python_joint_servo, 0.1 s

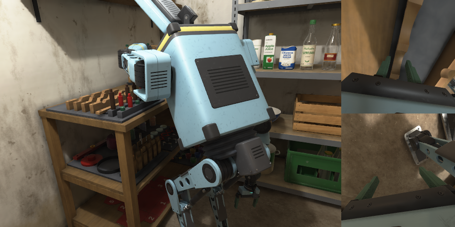R joints 7 14 -33 39 -159 2 -147, -26 -262 228, 6 13 -99, 31 94 15, 110. L joints 131 -1 -91 47 96 -94 -9, 636 7 905, 0 0 -100, -84 -54 0, 41. Torso joints 312. Base. Camera -741 610 1172, 83 -46 -32, -50 -87 -4
right.servo_j([0.120, 0.246, -0.583, 0.676, -2.783, 0.037, -2.560])
right.gripper.move(0.110)
left.servo_j([2.278, -0.020, -1.581, 0.816, 1.672, -1.646, -0.163])
left.gripper.move(0.041)
torso.move(0.312)
base.move(0.000, 0.000, 0.000)

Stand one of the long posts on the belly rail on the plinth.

right.servo_j([0.129, 0.244, -0.596, 0.656, -2.777, 0.028, -2.556])
left.servo_j([2.307, -0.013, -1.569, 0.820, 1.688, -1.678, -0.163])
torso.move(0.314)
